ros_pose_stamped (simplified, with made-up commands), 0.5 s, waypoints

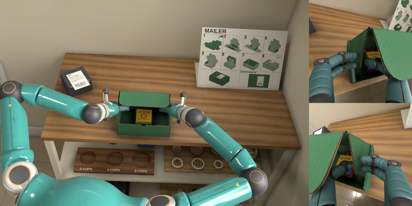R 620 -159 135, 64 50 -59, 44 -86 -25, 2, tips 0 -12 130, 12 6 130, -12 7 130. L 566 47 142, 79 -19 -59, -4 -97 25, 15, tips 0 16 129, 12 -15 131, -12 -16 131. Base. Camera -358 -273 1234, 66 12 -74, 23 -97 4
right_pose: {position: {x: 0.6198, y: -0.1587, z: 0.1348}, orientation: {x: -0.877, y: -0.156, z: -0.401, w: 0.213}}
right_gripper: {position: 0.0016}
right_thumb: {thumb_x: 0.0000, thumb_y: -0.0121, thumb_z: 0.1299}
right_index: {index_x: 0.0115, index_y: 0.0064, index_z: 0.1303}
right_middle: {middle_x: -0.0115, middle_y: 0.0069, middle_z: 0.1302}
left_pose: {position: {x: 0.5663, y: 0.0470, z: 0.1417}, orientation: {x: 0.890, y: 0.037, z: 0.438, w: 0.123}}
left_gripper: {position: 0.0148}
left_thumb: {thumb_x: 0.0000, thumb_y: 0.0164, thumb_z: 0.1292}
left_index: {index_x: 0.0115, index_y: -0.0148, index_z: 0.1306}
left_middle: {middle_x: -0.0115, middle_y: -0.0162, middle_z: 0.1306}
base: {forward: 0.0000, left: 0.0000, turn_left: 0.000}

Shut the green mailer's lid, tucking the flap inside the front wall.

right_pose: {position: {x: 0.6179, y: -0.1591, z: 0.1288}, orientation: {x: -0.870, y: -0.159, z: -0.415, w: 0.211}}
right_gripper: {position: 0.0000}
right_thumb: {thumb_x: 0.0000, thumb_y: -0.0041, thumb_z: 0.1239}
right_index: {index_x: 0.0115, index_y: 0.0023, index_z: 0.1293}
right_middle: {middle_x: -0.0115, middle_y: 0.0021, middle_z: 0.1274}
left_pose: {position: {x: 0.5354, y: 0.0911, z: 0.1717}, orientation: {x: 0.896, y: 0.071, z: 0.421, w: 0.119}}
left_gripper: {position: 0.0192}
left_thumb: {thumb_x: 0.0000, thumb_y: 0.0200, thumb_z: 0.1292}
left_index: {index_x: 0.0115, index_y: -0.0185, index_z: 0.1305}
left_middle: {middle_x: -0.0115, middle_y: -0.0182, middle_z: 0.1306}
base: {forward: -0.0003, left: 0.0003, turn_left: 0.000}
